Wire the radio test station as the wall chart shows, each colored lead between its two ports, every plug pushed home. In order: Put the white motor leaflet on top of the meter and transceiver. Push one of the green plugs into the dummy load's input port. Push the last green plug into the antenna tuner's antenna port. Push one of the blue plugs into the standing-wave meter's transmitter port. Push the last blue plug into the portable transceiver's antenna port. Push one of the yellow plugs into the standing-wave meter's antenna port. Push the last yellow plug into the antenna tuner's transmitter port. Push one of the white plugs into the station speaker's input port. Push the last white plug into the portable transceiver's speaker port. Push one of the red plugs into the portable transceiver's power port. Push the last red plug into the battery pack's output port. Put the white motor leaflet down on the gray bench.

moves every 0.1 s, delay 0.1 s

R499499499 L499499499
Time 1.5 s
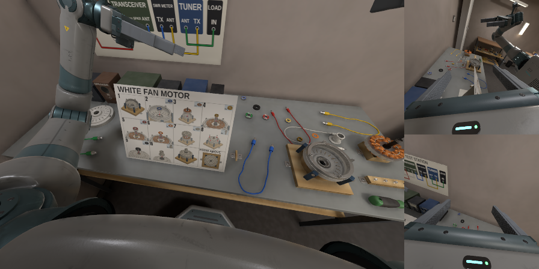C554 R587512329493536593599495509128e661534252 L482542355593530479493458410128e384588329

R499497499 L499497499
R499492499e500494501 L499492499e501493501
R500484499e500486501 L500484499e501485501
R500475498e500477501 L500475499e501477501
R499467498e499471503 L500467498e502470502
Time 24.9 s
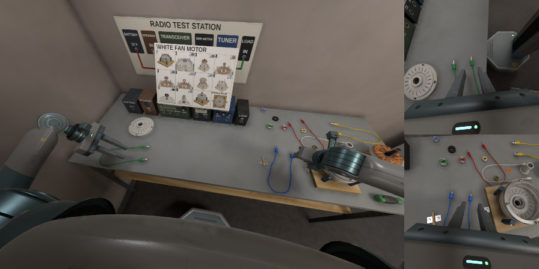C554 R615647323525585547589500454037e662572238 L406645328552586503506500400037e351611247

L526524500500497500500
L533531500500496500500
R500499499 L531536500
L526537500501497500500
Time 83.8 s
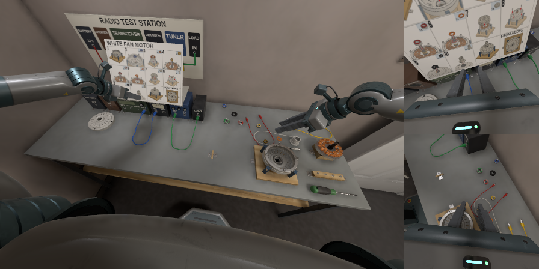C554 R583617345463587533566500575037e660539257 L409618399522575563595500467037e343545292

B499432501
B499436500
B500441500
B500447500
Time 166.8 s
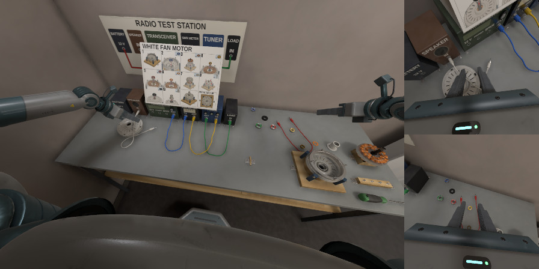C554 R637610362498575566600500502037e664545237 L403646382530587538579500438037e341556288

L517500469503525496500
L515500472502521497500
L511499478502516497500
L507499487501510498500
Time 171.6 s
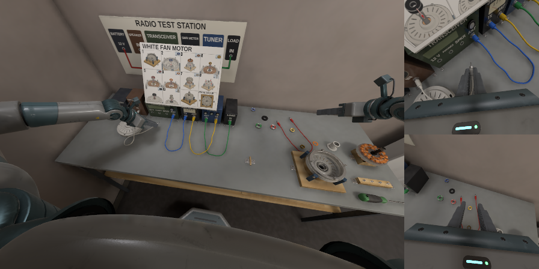C554 R637610361498575566600500502037e664545237 L430655382533584543579500439011e349562303

L520495505502473499500
L519496506502473499500
L518497509503474499500
L516498512503475499500
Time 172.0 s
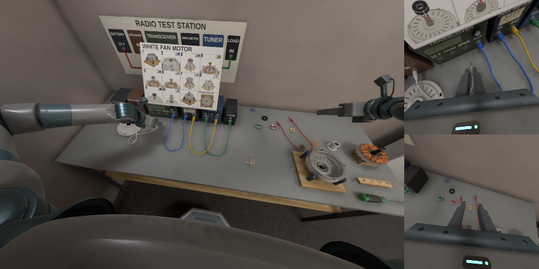C554 R637610361498575566600500502037e664545237 L436655384520583552593500464011e354568308

L512499515502479499500
L508500517501484499500
L504500513501490500500
hold
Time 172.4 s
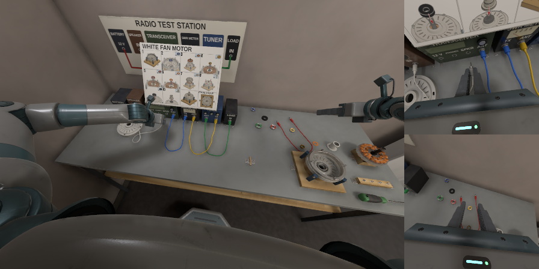C554 R637611361498575566600500502037e664545237 L439655389510582556598500482011e360572314

hold
L499499500500499500500
hold
hold
L501499508498499500500e507496509
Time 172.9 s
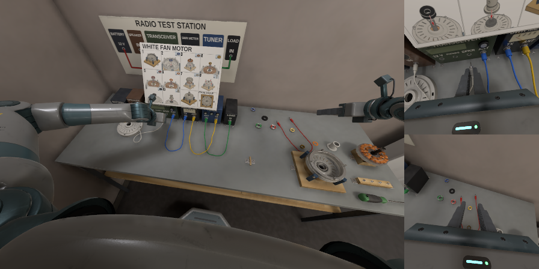C554 R637610361498575566600500502037e664545237 L439655390509582557599500484011e361573315

L502499516496499500500e511493514
L502499519495499500500
L501499517
L501499513
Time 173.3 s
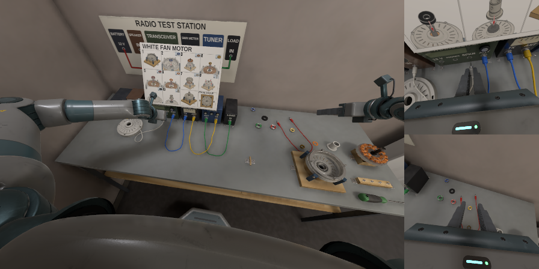C554 R637611361498575566600500502037e664545237 L440655394508584554599500485011e364571319

L501499511
L501499510
L501499509
L501499506
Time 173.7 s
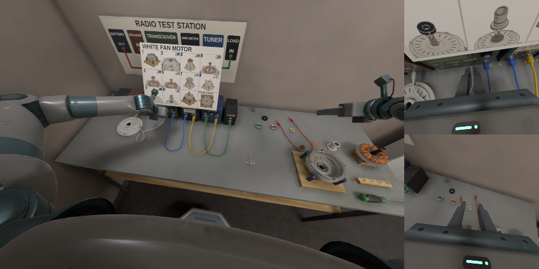C554 R637611361498575566600500502037e664545237 L440655398508585553599500485011e366571321

hold
hold
hold
hold
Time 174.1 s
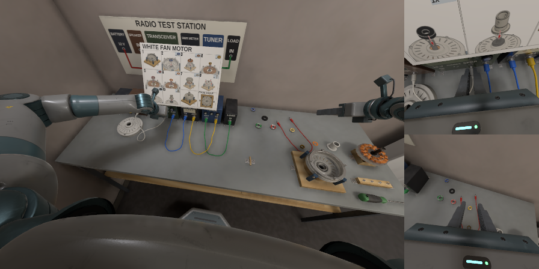C554 R637611361498575566600500502037e664545237 L440655399508585553599500485011e366571321

L500499503
L501499506
L501499508
L501499510
L501499512
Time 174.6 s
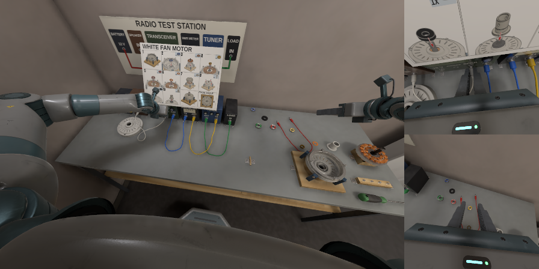C554 R637610362498575566600500502037e664545237 L441655400508585552599500485011e367571322

L501499513
hold
L501499510
L500499507
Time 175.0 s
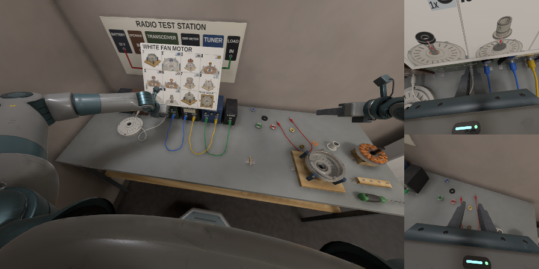C554 R637610362498575566600500502037e664545238 L441655402508586551599499485011e368571324

L500499504
L499499501
L499499498
L499499497
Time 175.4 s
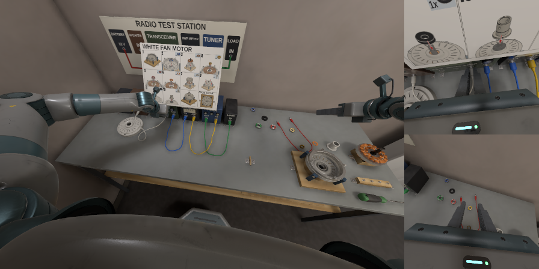C554 R637611362498575566600500502037e664545237 L441655401508585552599500486011e367571322

L499498496
hold
hold
L500498496
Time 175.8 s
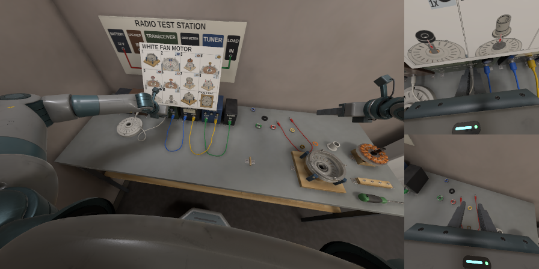C554 R637611361498575566600500502037e664545236 L441655400508584553599500485011e366571321

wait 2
L499498498
hold
L499498498
hold
L499499498500500500526
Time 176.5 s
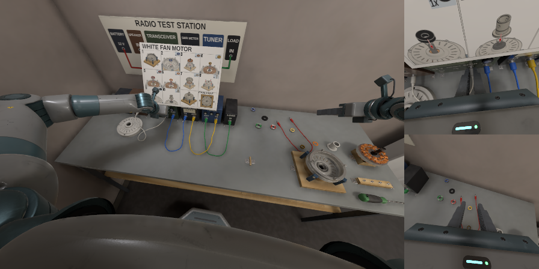C554 R637611361498575566600500502037e664545236 L441655400508584553599499485011e366571321

hold
hold
L499499499
L499496497
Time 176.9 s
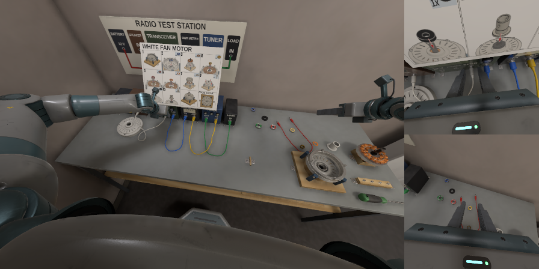C554 R637611361498575566600500502037e664545237 L440655400508584553599499485037e366571321

L499487490
L498475483
L500463477
L503452474
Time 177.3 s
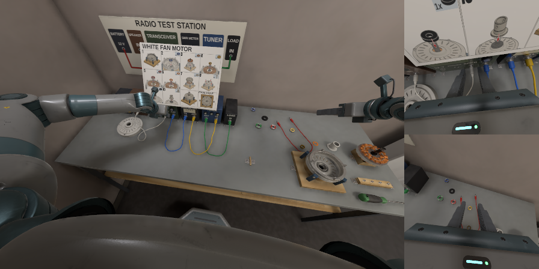C554 R637611361498575566600501502037e664545236 L440651397508584553599499485037e364569319

L510443472500499500500e493476498
L516438471500498500500e498474503
L522434471e503473508
L528436470501497500500e512475515
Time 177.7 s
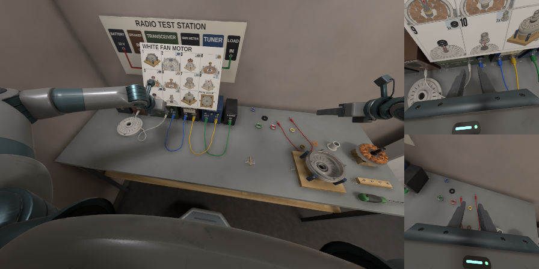C554 R637610361498575566600500502037e664545237 L443634389508584553599499486037e362562319

L537442468501497500500
L546451467501496500500
L555463467501495500500
L562475468501494500500e561491548
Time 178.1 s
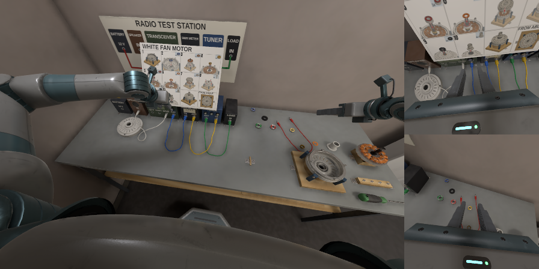C554 R637611361498575566600500502037e664545237 L455617380506584554599499490037e370556327

L567486469501494500500
L569493470501494500500
L570496470502494500500
L571498470502494500500e592498540
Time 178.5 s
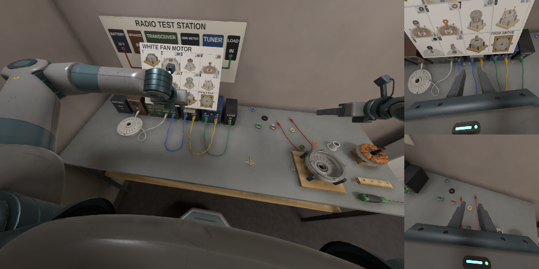C554 R637611361498575566600500502037e664545237 L475612370503583556600500496037e392556342

L571498470502494500500e598480534
L571498470502494500500e600462527
L571498470502494500500e604449518
L570499470501494500500e603452509
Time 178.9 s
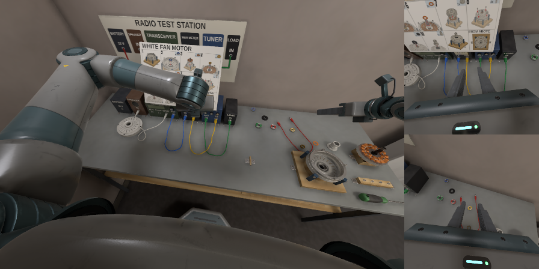C554 R636610361498575566600500502037e664545236 L497612361499582557600500503037e423547351

L569499470501494500500e600460501
L569499471501494500500e598467493
L569501470501494500500e597475486
L569503470501494500500e593476480
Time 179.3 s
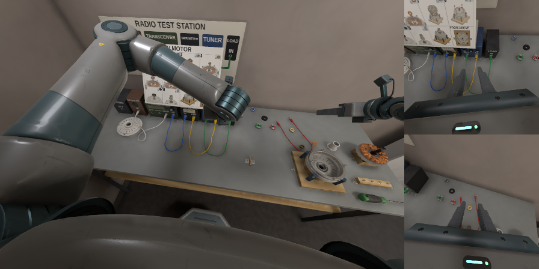C554 R636611361498575566600501502037e664545237 L519612353494581558600500509037e453536350

L568506469502494500500e589488476
L563509470502495500500e580501475
L553512474501496499500e564511478
L540512479501497499500
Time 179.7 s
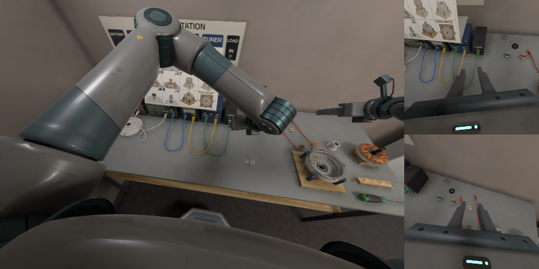C554 R636611361498575566600501502037e663544237 L539614344490580559599501516037e479534343

L524508487
hold
hold
hold
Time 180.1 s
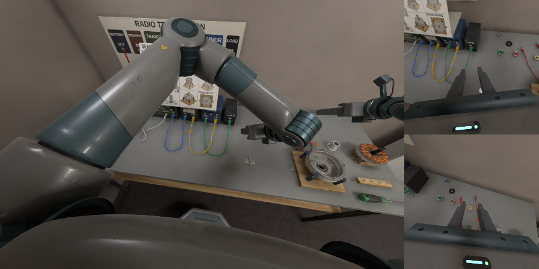C554 R636611361498575566600501502037e663544237 L548617340489580560598500518037e486536341

hold
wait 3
L497498499
hold
hold
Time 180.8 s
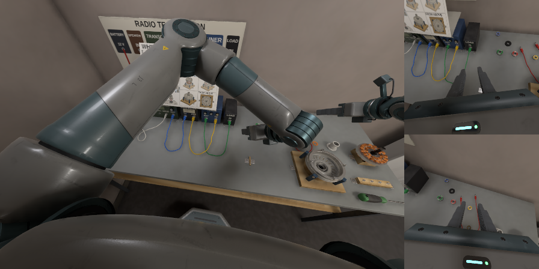C554 R636611361498575566600501502037e663544237 L548617340489580560598500518037e485536341

hold
hold
B500499500
B500494500
B501486499
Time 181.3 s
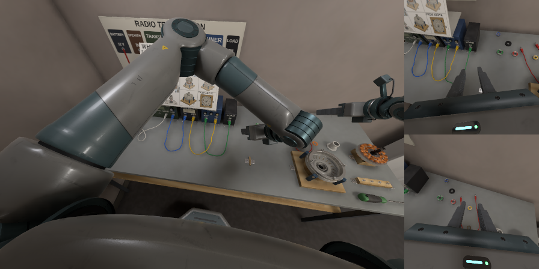C554 R636611361498575566600500502037e664545237 L548617340489580560598500518037e486536341

B501476499
B500468500
B500460500
B500454500
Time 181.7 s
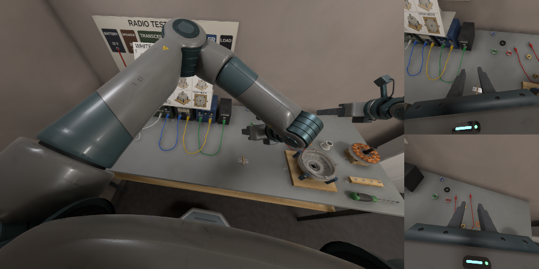C554 R637611361498575566600500502037e664545236 L548617340489580560598500518037e486536340

B501449499
B501445499
B501441499
B500439500
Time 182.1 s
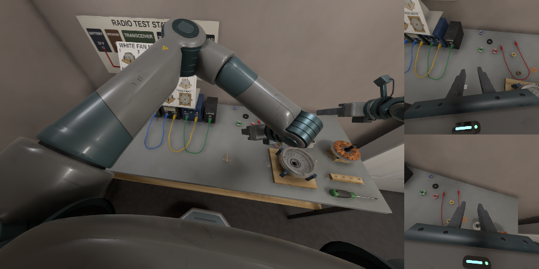C554 R636611361498575566600500502037e664545237 L548617340489580560598500518037e486536340

B500438500
B501439499
B501440499
B501443499
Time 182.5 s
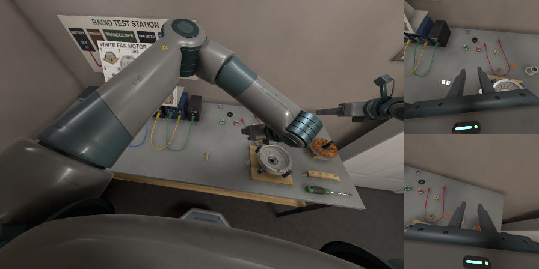C554 R636611361498575566600501502037e663545237 L547617340489580560598500518037e485536341

B500448500
B500453500
B500459499
B501466499
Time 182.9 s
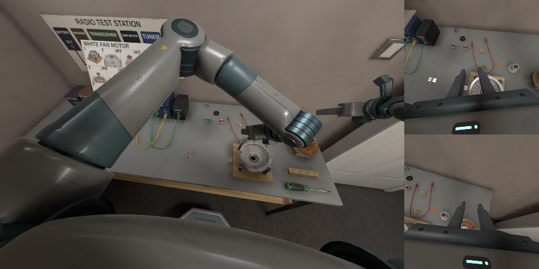C554 R635611362498575566600501503037e663544237 L547617340489580560598500518037e484536341

B501475500
B500483500
B500492500
hold
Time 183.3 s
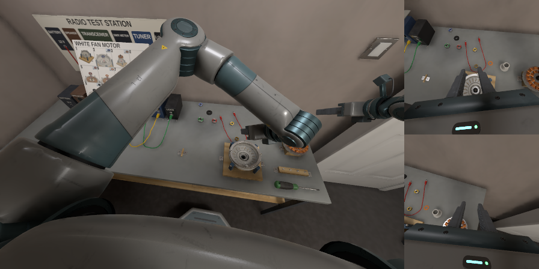C554 R635611362498575566600501503037e662544237 L547617340489580560598500518037e484536341

hold
hold
hold
hold
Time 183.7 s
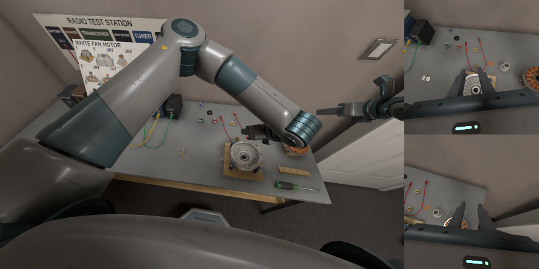C554 R636611361498575566600500502037e664544237 L548617340489580560598500518037e486536341

hold
hold
hold
L500502510
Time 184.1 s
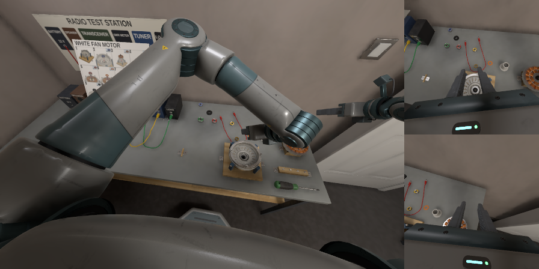C554 R636611361498575566600501502037e663544237 L547617340489580560598500518037e485536341

R499499499 L502505521
L504510538
L505513551
L506515562
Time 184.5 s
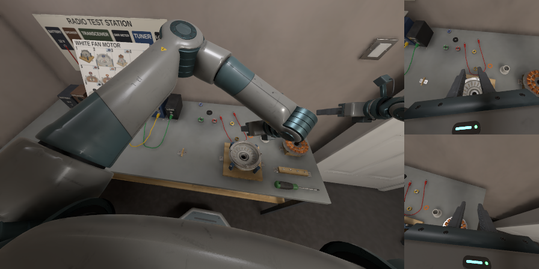C554 R636611361498575566600501502037e663545237 L549620349489580559598500518037e483538342

L506517567
L507518569
L507520569e497518503
L507524568501500499500
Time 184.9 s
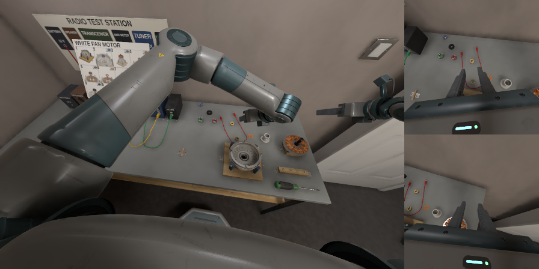C554 R636611361498575566600500502037e663545237 L552625370489580559598501518037e480543344

L507529565
L506537559
L505543551
L504543540501500500500
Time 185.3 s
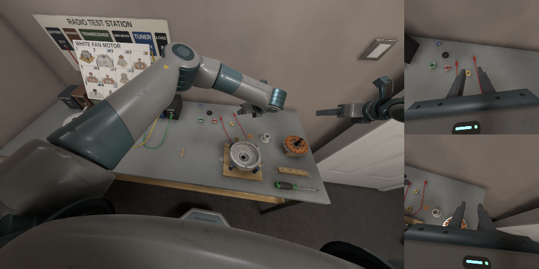C554 R636612361498575566600500502037e663545237 L554637389489580559598500519037e482552343

L503538529
L502526517
L500514508
hold
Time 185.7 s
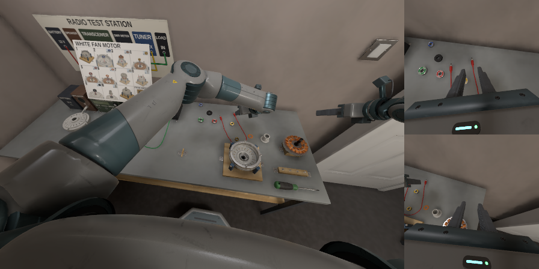C554 R636612361498575566600501502037e663545237 L555647396488580559598501519037e485560341

hold
hold
L498505508
L496511517
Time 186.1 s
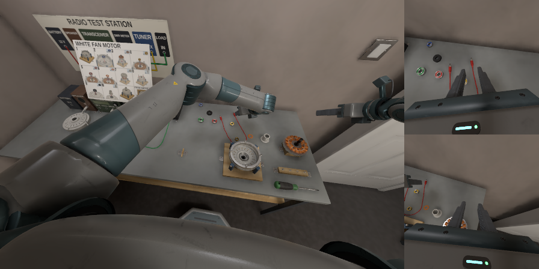C554 R636612361498575566600501502037e663545237 L555647397489579560598500519037e485561341

L494519529
L493526535499500499500
L493531534
L494534528
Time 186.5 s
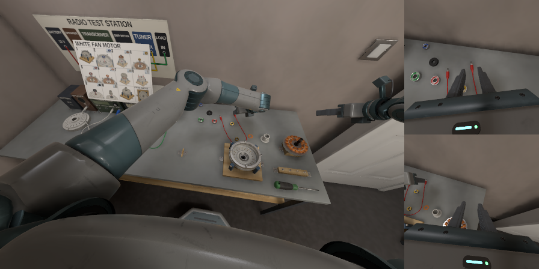C554 R636612361498575566600501502037e663545237 L553655407489580559598500519037e487568339

L496532518
L497527509
L498518503501500500500
hold
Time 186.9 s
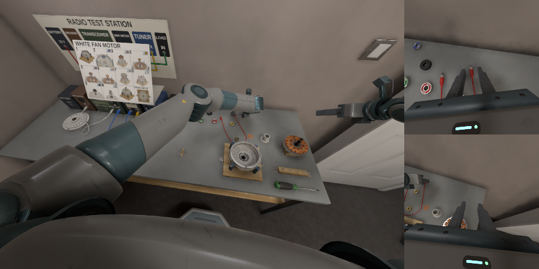C554 R636612361498575566600501502037e663545237 L552664412489580559598500519037e490576336

hold
hold
hold
L498499499500500500463
hold
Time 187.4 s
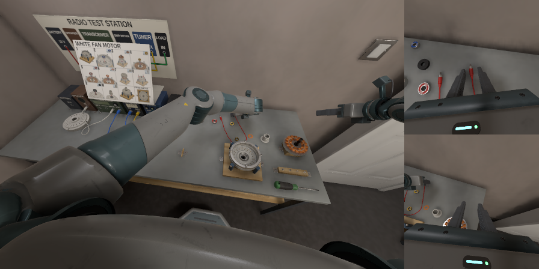C554 R636612361498575566600501502037e663545237 L553665412489580559598500519037e491577335

hold
hold
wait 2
L498488496501500500500
L497475493503500500500
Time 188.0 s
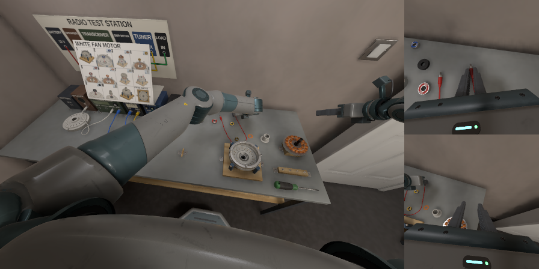C554 R636612361498575566600501502037e663545237 L553665412489580559598500519011e490576335

L496456487505501501500
L493443481506501501500
L489434475506501501500e477446520
L487431470506502501500
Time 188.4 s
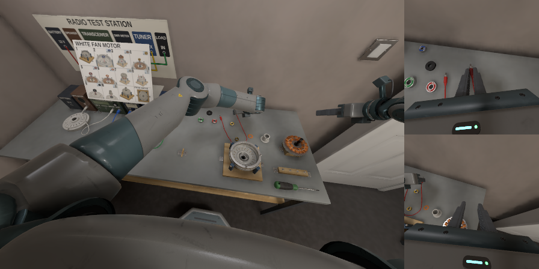C554 R636612361498575566600501502037e663545236 L552652408489577563598499518011e483564341

L484431467505503501500
R499498499 L482431465505503501500
L481431465505503501500
L481430466505503501500
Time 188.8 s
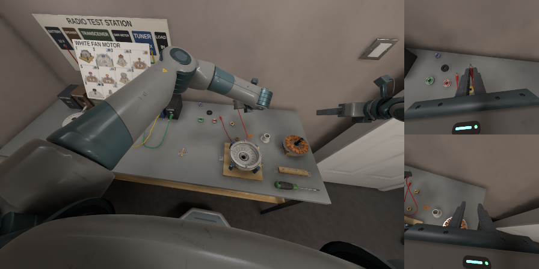C554 R636611361498575566600501502037e663545236 L547631398491573568599499515011e474546346

L480429471505503502500e479447501
L480427478505503501500e479445498
L480425487505503501500
L480424496506503501500
